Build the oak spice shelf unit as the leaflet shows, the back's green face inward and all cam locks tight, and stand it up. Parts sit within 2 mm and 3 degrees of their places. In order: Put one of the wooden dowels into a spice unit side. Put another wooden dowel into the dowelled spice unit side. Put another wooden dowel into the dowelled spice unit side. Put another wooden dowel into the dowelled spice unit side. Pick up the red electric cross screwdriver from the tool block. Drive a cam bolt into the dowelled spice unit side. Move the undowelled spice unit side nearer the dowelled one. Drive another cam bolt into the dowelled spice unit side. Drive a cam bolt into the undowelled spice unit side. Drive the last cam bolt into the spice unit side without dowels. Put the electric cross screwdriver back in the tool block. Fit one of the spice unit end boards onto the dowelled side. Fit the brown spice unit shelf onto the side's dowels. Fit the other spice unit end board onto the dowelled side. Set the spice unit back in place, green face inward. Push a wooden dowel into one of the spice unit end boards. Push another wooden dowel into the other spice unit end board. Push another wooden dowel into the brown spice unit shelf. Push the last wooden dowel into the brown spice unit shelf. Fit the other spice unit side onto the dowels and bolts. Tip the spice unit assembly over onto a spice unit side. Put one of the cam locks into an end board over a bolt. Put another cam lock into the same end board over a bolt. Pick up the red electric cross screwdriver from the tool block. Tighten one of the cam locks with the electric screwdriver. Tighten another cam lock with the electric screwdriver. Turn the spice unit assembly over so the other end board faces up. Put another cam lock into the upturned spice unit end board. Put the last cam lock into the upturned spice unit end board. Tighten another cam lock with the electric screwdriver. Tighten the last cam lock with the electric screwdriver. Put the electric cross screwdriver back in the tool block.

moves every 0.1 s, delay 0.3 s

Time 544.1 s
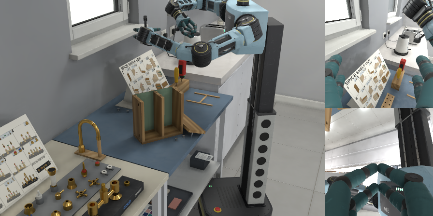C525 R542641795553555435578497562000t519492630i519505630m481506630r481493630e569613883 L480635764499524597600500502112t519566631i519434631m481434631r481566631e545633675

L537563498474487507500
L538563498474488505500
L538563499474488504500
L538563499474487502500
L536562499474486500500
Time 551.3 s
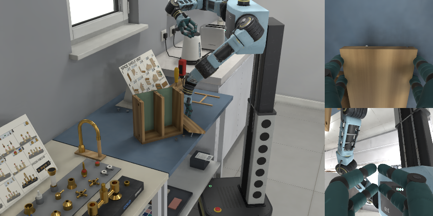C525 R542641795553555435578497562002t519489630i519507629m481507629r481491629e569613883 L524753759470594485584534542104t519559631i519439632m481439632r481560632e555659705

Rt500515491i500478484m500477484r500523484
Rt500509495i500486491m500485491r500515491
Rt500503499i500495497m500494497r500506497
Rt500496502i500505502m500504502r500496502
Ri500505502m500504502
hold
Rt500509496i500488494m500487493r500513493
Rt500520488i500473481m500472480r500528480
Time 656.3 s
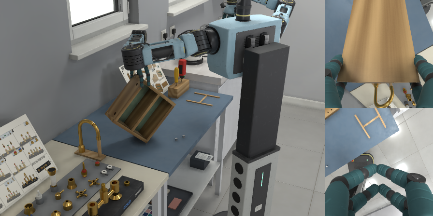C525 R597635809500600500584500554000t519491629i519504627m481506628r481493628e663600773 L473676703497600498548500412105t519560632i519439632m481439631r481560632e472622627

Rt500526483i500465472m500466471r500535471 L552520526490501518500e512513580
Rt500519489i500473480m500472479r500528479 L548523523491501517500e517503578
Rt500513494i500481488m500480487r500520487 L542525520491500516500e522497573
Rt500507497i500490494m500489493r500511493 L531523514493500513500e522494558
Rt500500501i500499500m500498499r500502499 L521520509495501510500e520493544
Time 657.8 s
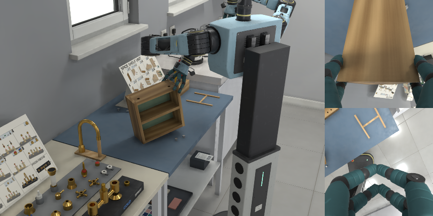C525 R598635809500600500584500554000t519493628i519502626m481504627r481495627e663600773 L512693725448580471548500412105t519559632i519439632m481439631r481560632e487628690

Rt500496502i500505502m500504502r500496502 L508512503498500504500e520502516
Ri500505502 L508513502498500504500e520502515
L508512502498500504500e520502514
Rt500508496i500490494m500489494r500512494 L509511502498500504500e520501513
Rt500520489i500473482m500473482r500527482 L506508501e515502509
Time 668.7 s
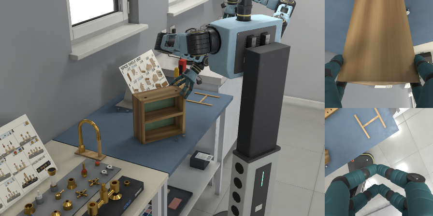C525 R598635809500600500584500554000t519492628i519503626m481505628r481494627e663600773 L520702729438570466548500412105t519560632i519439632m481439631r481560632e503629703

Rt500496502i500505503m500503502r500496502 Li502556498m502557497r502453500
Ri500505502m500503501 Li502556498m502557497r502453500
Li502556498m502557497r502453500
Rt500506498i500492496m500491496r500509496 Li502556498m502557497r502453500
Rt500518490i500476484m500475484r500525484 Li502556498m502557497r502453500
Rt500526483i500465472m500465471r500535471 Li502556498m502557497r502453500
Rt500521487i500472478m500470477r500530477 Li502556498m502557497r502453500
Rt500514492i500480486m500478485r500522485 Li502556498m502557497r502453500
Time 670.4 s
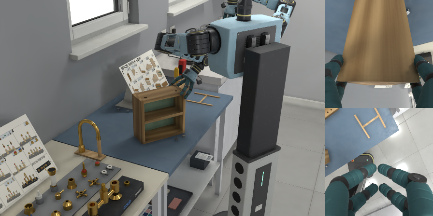C525 R598635809500600500584500554002t519489630i519507628m481508629r481491629e663600773 L520702729438570466548500412105t519560632i519439632m481439631r481560632e503629703

Rt500515492i500479486m500477485r500523485 Li502556498m502557497r502454500
Rt500508496i500488493m500486492r500515492 Li502556498m502557497r502454500
Rt500502499i500496498m500495497r500506497 Li502556498m502557497r502454500
Rt500496502i500505503m500504502r500496502 Li502556498m502557497r502454500
Rt500496502i500505502 Li502556498m502557497r502454500
Rr500497501 Li502556498m502557497r502454500
Rt500505498i500495497m500493497r500507497 Lt499461502i502556498m502557497r502454500
Rt500517491i500478486m500477486r500524486 Li502556498m502557497r502454500
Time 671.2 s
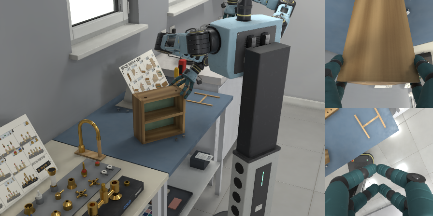C525 R598635809500600500584500554000t519490629i519504628m481507628r481492628e663600773 L520702729438570466548500412105t519560632i519439632m481439631r481560632e503629703

Rt500526483i500466473m500465472r500535472 Li502556498m502557497r502454500
Rt500521486i500471477m500469475r500531475 Li502556498m502557497r502454500
Rt500515492i500479486m500477484r500523484 Li502556498m502557497r502454500
Rt500508496i500487492m500485491r500515491 Li502556498m502557497r502454500
Rt500502500i500496498m500494497r500506497 Li502556498m502557497r502454500
Rt500496502i500505502m500503501r500497501 Li502556498m502557497r502454500
Rt500496502m500503502r500497502 Li502556498m502557497r502454500
Ri500504502m500503501r500497501 Li502556498m502557497r502454500
Rt500506498i500493497m500493496r500507496 Li502556498m502557497r502454500
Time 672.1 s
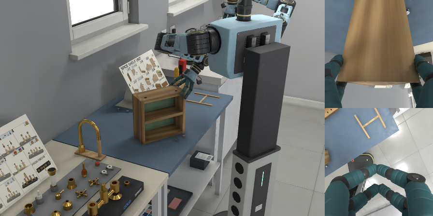C525 R598635809500600500584500554000t519492628i519503626m481505628r481494628e663600773 L520702729438570466548500412105t519560632i519439632m481439631r481560632e503629703

Rt500518490i500477485m500476484r500524484 Li502556498m502557497r502454500
Rt500527483i500465472m500466471r500534471 Li502556498m502557497r502454500
Rt500521487i500472478m500472477r500529477 Li502556498m502557497r502454500
Rt500514492i500480487m500480486r500521486 Li502556498m502557497r502454500
Rt500508496i500488493m500488493r500512493 Li502556498m502557497r502454500
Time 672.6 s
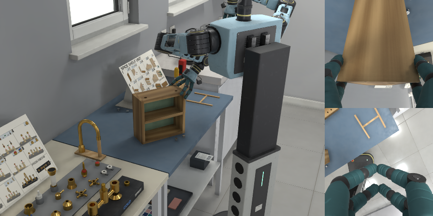C525 R598635809500600500584500554000t519492629i519503627m481505627r481494627e663600773 L520702729438570466548500412105t519560632i519439632m481439631r481560632e503629703

Rt500501500i500497499m500497499r500503499 Li502556498m502557497r502454500
Rt500496502i500505503m500504503r500496503 Li502556498m502557497r502454500
Ri500506502m500504502r500496502 Li502556498m502557497r502454500
Li502556498m502557497r502454500
Rt500510495i500487492m500486492r500515492 Li502556498m502557497r502454500
Rt500521487i500471480m500470479r500530479 Li502556497m502557496r502454500
Rt500525484i500466473m500466472r500534472 Li502556497m502557496r502455500
Rt500519488i500474480m500473479r500528479 Li502556497m502557496r502455500
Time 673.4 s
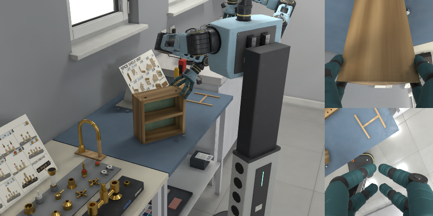C525 R598635809500600500584500554002t519489630i519507628m481508629r481490629e663600773 L520702729438570466548500412105t519560632i519439632m481439631r481560632e503629703

Rt500513493i500482488m500481487r500520487 Li502556497m502557496r502455500
Rt500506497i500490495m500489494r500511494 Li502556497m502557496r502455500
Rt500500501i500499500m500498499r500502499 Li502556497m502557496r502455500
Rt500496502i500506503m500504502r500496502 Li502556497m502557496r502455500
L499500497t499478503i501532503m501532503r501475503
Lt500498501i500503501m500503501r500498501
Rt500509495i500488493m500487493r500513493 Lt500502500i500498500m500498500r500502500
Rt500521489i500472481m500472481r500528481 Lt500503500m500497500r500502500
Rt500526484i500465472m500466472r500534472 Lr500501501
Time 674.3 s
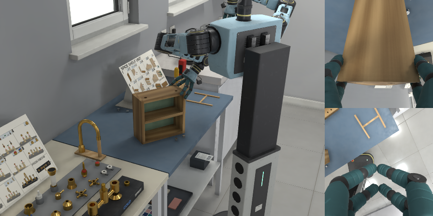C525 R598635809500600500584500554001t519489630i519506628m481507628r481491628e663600773 L520702729438571466548500412105t519560632i519439632m481439631r481560632e503629703

Rt500519489i500474481m500473480r500527480
Rt500512494i500482489m500481488r500519488
Rt500506497i500491495m500490494r500510494 Li500502501
Rt500499501i500499500m500499500r500501500 L502497499
Rt500496502i500505502m500504502r500496502 L507491502t500499501e507489507
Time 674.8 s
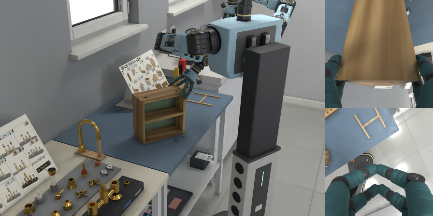C525 R598635809500600500584500554000t519493628i519502626m481504627r481494627e663600773 L520702729438571466548500412112t519564631i519435631m481435631r481564632e502629703

Rm500504502 L514481506i500503502e514478513
L522469510e522465518
Rt500509496i500488494m500487493r500513493 L523458511t500501500i500499500m500499500e523455517
Rt500521488i500472481m500471480r500529481e498500501 L517449508t500502499i500498499r500501499e520444512
Rt500526483i500466472m500466471r500535472 L508450503i500497498r500502499e514446506
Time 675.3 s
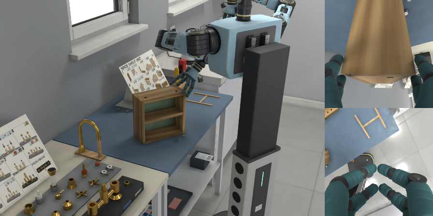C525 R598635809500600500584500554001t519489630i519506628m481508629r481491629e663600773 L523698731438571466548500412111t519563632i519437633m481435631r481564632e504626704

Rt500519488i500474480m500473479r500527480 L502458499e507456500
Rt500512493i500482488m500481487r500519487 L499471497t500501500e505471499
Rt500506497i500491495m500490494r500510494 L499484498
Rt500500501i500500501m500499500r500501500 L499493499
Rt500496502i500505502m500504502r500496502
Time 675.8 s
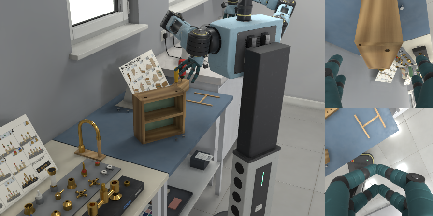C525 R598635809500600500584500554000t519493628i519502626m481504627r481495627e663600773 L529680734438571467548501412112t519565631i519435631m481434631r481565632e511605709

Ri500505502
hold
Rt500509495i500488493m500487493r500513493
Rt500521488i500472481m500472480r500529481
Rt500526483i500466472m500466471r500534472 L499500497
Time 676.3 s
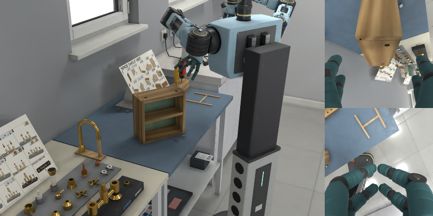C525 R598635809500600500584500554002t519489630i519506628m481508629r481491629e663600773 L529677734438571466548500412112t519566631i519434631m481434631r481565632e511601708

Rt500519489i500474481m500473480r500527480 L498500497
Rt500513494i500482489m500481488r500519488
Rt500506497i500491495m500490494r500510494
Rt500500501i500500501m500499500r500501500
Rt500496502i500505502m500504502r500496502
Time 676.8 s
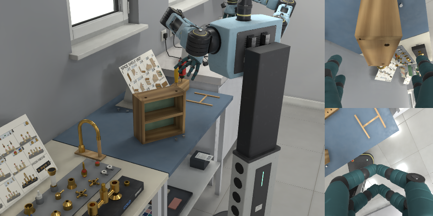C525 R598635809500600500584500554000t519492628i519502626m481504627r481495627e663600773 L528677733438571466548500412112t519566631i519434631m481434631r481565632e511601708

Ri500505502
Rt500498501
Rt500510495i500488493m500487493r500513493
Rt500521488i500472481m500472481r500529481
Rt500526484i500466473m500466472r500534472
Rt500519489i500474481m500473480r500527480
Rt500513494i500482489m500481488r500519488
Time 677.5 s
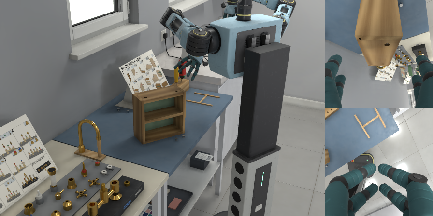C525 R598635809500600500584500554000t519490629i519505628m481506628r481492628e663600773 L528677733438571466548500412112t519566631i519434631m481434631r481565632e511601708

Rt500506497i500491495m500490494r500510494 B501500502
Rt500500501i500500501m500499499r500501499 B504498509
Rt500496502i500505502m500504502r500496502 B507496518
Ri500505502 B511494528
B516493538
Rt500510495i500486492m500485492r500515492 B520491547
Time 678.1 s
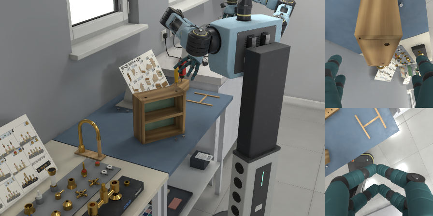C525 R597635809500600500584500555000t519491629i519503627m481505627r481494627e662600775 L528677733439571466549500413112t519566631i519434631m481434631r481565632e510601708

Rt500522487i500471479m500470479r500530479 B523490555
Rt500525483i500466472m500466472r500534472 L499500498 B526488562
Rt500518490i500475482m500474481r500526481 B528487568
Rt500511494i500484489m500482488r500518488 B530487573
Rt500505498i500492496m500491495r500510495 B532487577
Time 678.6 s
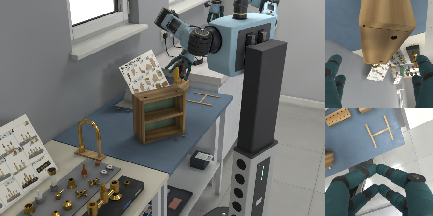C525 R573635818500600500575500567000t519492628i519503626m481505627r481494627e642600793 L516677732444571457561500421112t519566631i519434631m481434631r481565632e503601704

Rt500498501i500501501m500501500r500501500 B534486580
Rt500496502i500506503m500504502r500496502 B535485582
B535485583
B534486582
Rt500510495i500486492m500485492r500515492 B534486580
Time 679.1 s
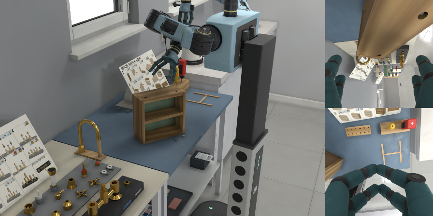C525 R528635823500600500554500584000t519491629i519503627m481505627r481494627e601600818 L496677725458571443580500441112t519566631i519434631m481434631r481565632e491601695

Rt500522488i500471479m500470479r500530479 B532486577
Rt500526484i500466472m500466472r500534472 B530487573
Rt500518489i500475481m500474480r500526480 B528488567
Rt500511494i500483489m500482488r500518488 B525489560
Rt500505498i500492496m500491495r500510495 B522490552
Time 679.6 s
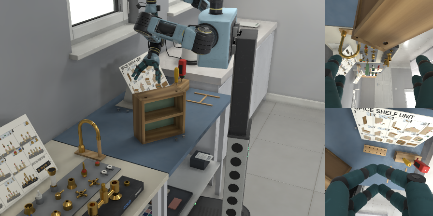C525 R478635815500600500526500596000t519492628i519503626m481505627r481494627e551600832 L477677712477571434594500467112t519566631i519434631m481434631r481565632e481601681

Rt500499501i500501501m500501500r500501500 B519492544
Rt500496502i500505503m500504502r500496502 B515493536
B510495527
Ri500503501 B506497517
Rt500510495i500486492m500485492r500515492
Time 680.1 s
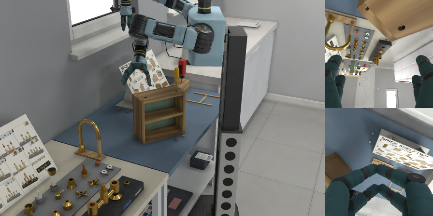C525 R446635800500600500505500600000t519492629i519503627m481505627r481494627e513600832 L467677699492571430599500488112t519566631i519434631m481434631r481565632e477601670

Rt500522488i500471479m500470479r500530479
Rt500525484i500467472m500466472r500534472
Rt500518489i500475481m500474480r500526480
Rt500511494i500484489m500482488r500518488
Rt500505498i500492496m500491495r500509495
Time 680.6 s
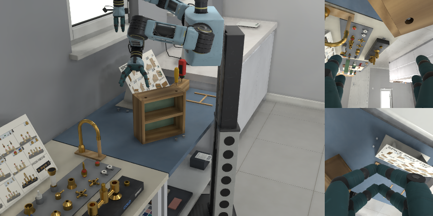C525 R439635794500600500500500600000t519492628i519503626m481505627r481494627e504600831 L465677695495571430600500493112t519566631i519434631m481434631r481565632e477601667

Rt500498501i500502501m500500499r500500501
Rt500496502i500506503m500504502r500496502
Rt500496502i500505502
Rt500502499i500497498m500496498r500504498
Rt500515491i500479486m500478486r500522486
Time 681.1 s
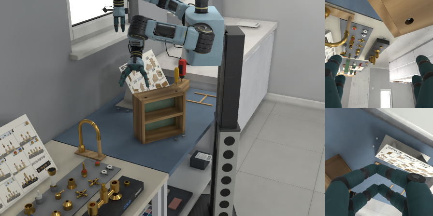C525 R438635795500600500500500600000t519491629i519503627m481505627r481493627e504600830 L465677695495571430600500493112t519566631i519434631m481434631r481565632e477601667

Rt500525484i500467473m500466473r500534473
Rt500521487i500472478m500470477r500530477
Rt500514493i500480487m500478485r500522485
Rt500508497i500489494m500487492r500514492
Rt500501500i500498499m500496498r500505498
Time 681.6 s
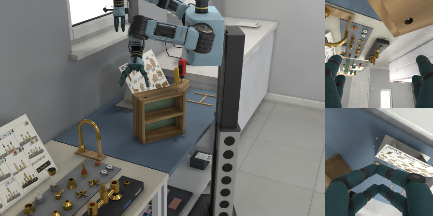C525 R439635795500600500500500600000t519493627i519502625m481504627r481494627e504600830 L465677695495571430600500493112t519566631i519434631m481434631r481565632e477601667

Rt500495502i500506503m500505502r500496502
Ri500506503m500504502
hold
Rt500511495i500486492m500484491r500516491
Rt500523487i500470478m500469478r500531478
Rt500526484i500466473m500466472r500534473
Rt500520488i500473479m500471477r500528478
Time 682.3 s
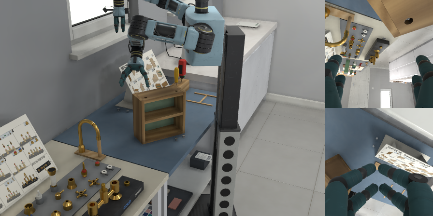C525 R439635795500600500500500600003t519488630i519507628m481508629r481491629e504600830 L465677695495571430600500493112t519566631i519434631m481434631r481565632e477601667

Rt500514493i500481488m500479486r500521486
Rt500507497i500489494m500487493r500512493
Rt500501500i500498499m500496498r500503498
Rt500496502i500506503m500504502r500496502
Rt500496502r500496502
hold
Rt500508497i500490495m500489495r500512495
Rt500520489i500474482m500473482r500528482
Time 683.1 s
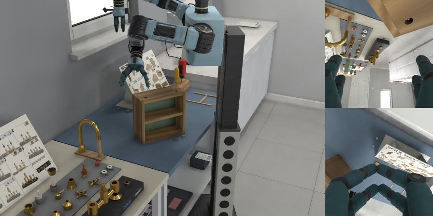C525 R439635795500600500500500600000t519490629i519505627m481507628r481492628e504600830 L465677695495571430600500493112t519566631i519434631m481434631r481565632e477601667

Rt500526483i500465472m500466472r500535472
Rt500519488i500474480m500473479r500527479
Rt500512493i500482488m500481487r500519487
Rt500506497i500491495m500490494r500510494
Rt500499501i500500501m500499500r500501500
R502499498t500496502i500506503m500504502r500496502
R504499491500498500500t500493502i500509503m500508502r500493502
R506500483500496500500t500488502i500516503m500515503r500486503
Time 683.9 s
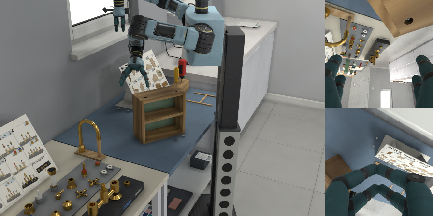C525 R439635795500600500500500600000t519492628i519502626m481505627r481494627e504600830 L465677695495571430600500493112t519566631i519434631m481434631r481565632e477601667

R506506479500493500500t500487501i500518502m500517502r500484502
R506514480500491500500t500491501i500514502
R505530485500489500500i500507501m500507501r500494501
R503545491500487500500t500501500m500501500r500499500
R503558494500484500500i500499500r500501500
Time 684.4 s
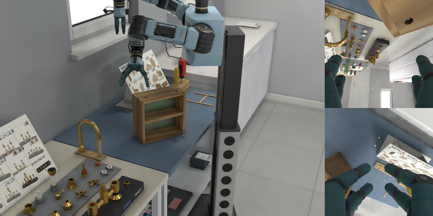C525 R440636790500600500495500600025t519478631i519519630m481520631r481480631e503600830 L465677695495571430600500493112t519566631i519434631m481434631r481565632e477601667

R503566495500482500500m500498500r500502500
R503571494499481500500t500501500
R503573494499480501500t500501500i500499500m500498500e497518499
R503573494500480501500t500501500i500499500r500501500
R504573494500480501500t500501500i500499500r500501500
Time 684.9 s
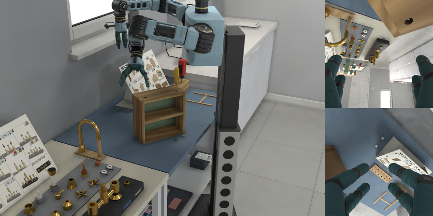C525 R441658786501600501473500596029t519478631i519523631m481523631r481477631e503606831 L465677695495571430600500493112t519566631i519434631m481434631r481565632e477601667

R504573494500480501500t500501500i500499500m500499500r500501500
R504573495499480501500i500499500r500501500
R504573496500480501500t500501500i500499500m500499500r500501500
R504573495500480501500r500501500
R504573495500480501500e486525484
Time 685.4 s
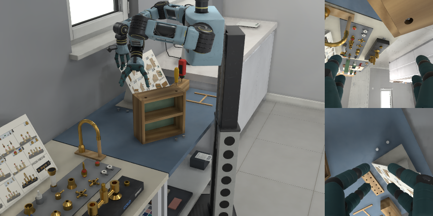C525 R441689784501600500446500584026t519479631i519521631m481521631r481479631e500614830 L465677695495571430600500493112t519566631i519434631m481434631r481565632e477601667

R504573495500480501500e484527480
R504572496500480502500
R504570496500481502500
R504562496500484502500
R504552497500487501500
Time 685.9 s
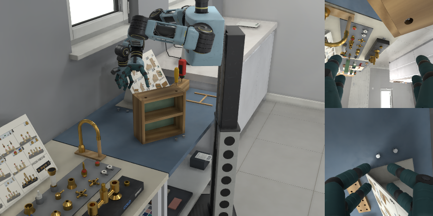C525 R443721782501600500424501565025t519480631i519521631m481520631r481480631e495625823 L465677695495571430600500493112t519566631i519434631m481434631r481565632e477601667

R503538498500491501500
R502528499
R501521499
R501517499500499501500
R501511499
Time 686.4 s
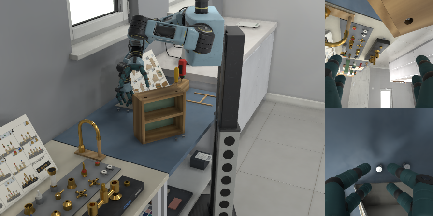C525 R444745781501600500413501549025t519480631i519521631m481520631r481480631e491638814 L465677695495571430600500493112t519566631i519434631m481434631r481565632e477601667

hold
hold
hold
hold
hold
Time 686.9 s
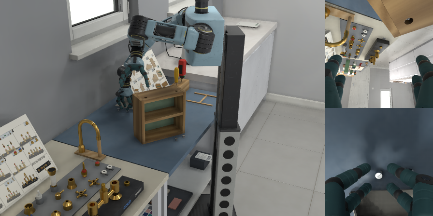C525 R444750781500600500412500547025t519480631i519521631m481520631r481480631e490642811 L465677695495571430600500493112t519566631i519434631m481434631r481565632e477601667

hold
R501499498
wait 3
R500503497
R499508496
R499511495
R499512496
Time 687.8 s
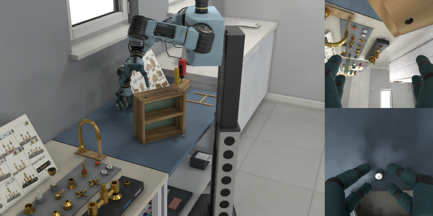C525 R444750781500600500412500547025t519480631i519521631m481520631r481480631e490642810 L465677695495571430600500493112t519566631i519434631m481434631r481565632e477601667

R500511497
R501510498
R501506498
hold
hold
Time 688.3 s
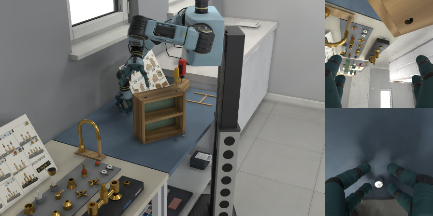C525 R443755780501600500412500547025t519480631i519521631m481520631r481480631e490645807 L465677695495571430600500493112t519566631i519434631m481434631r481565632e477601667

hold
Rt500505500i500496500m500496500r500505500
hold
Rt500505500i500496500m500496500
Rt500505500i500496500m500496500r500505500
Ri500496500m500496500
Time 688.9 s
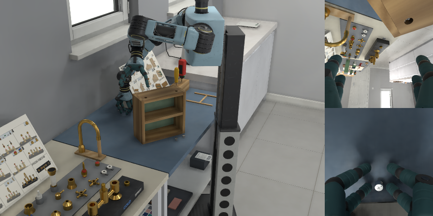C525 R443757780500600500412500547021t519482631i519519631m481519631r481482631e490646805 L465677695495571430600500493112t519566631i519434631m481434631r481565632e477601667

Ri500496500m500496500
Rt500502499i500497499m500497499r500503499
Rt500505498i500494497m500493497r500508497
R501498499t500499500i500499501m500497500r500502500 L501499498
R501490499t500498501i500500501 L499495492
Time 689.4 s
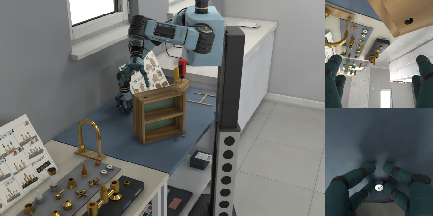C525 R443757780500600500412500547009t519488631i519513631m481515631r481486631e490646805 L465677695495571430600500493112t519566631i519434631m481434631r481565632e477601667

R502480499r500502500 L496489483
R503463496500499500500m500497500 L492481470
R504449491500498500500m500496499r500503499 L488473458
R506438486500496500500m500496499r500504499 L484467448
R508431482500495500500m500496499 L482463442e511471449
